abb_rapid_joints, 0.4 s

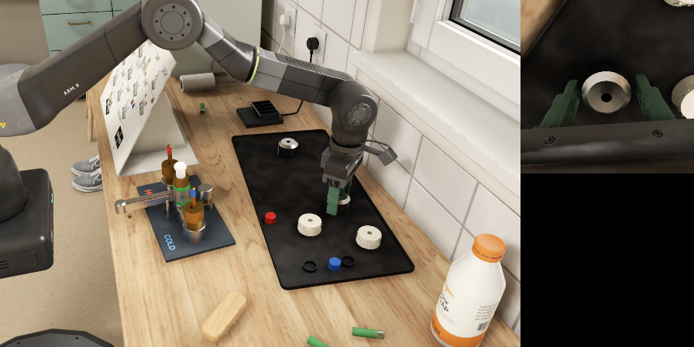R joints 9 69 39 0 72 39, 757 -173 27, 0 0 -100, -74 -67 0, 59. Torso joints 542. Base. Camera 299 -918 670, 29 78 -56, 95 -32 4
MoveAbsJ [8.7,69.3,38.6,0.0,71.9,39.0], vmax, fine, tool0;
g_MoveTo 59.3;
Set_torso [541.7];
Set_base [0.0,0.0,0.0];

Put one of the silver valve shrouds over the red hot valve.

MoveAbsJ [8.7,69.4,38.4,0.1,72.1,39.0], vmax, fine, tool0;
g_MoveTo 19.3;
Set_base [0.1,0.1,0.0];
